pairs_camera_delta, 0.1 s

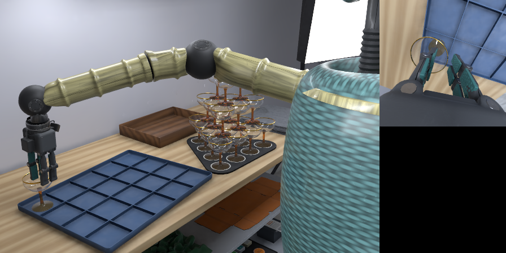R -433 142 1149, -6 92 39, 82 27 -51, 36. Camera 631, -3 -94 -34

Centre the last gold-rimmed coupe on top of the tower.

position x=+0 y=+12 z=+4 rotation rx=+0.3 ry=+0.1 rz=-0.4
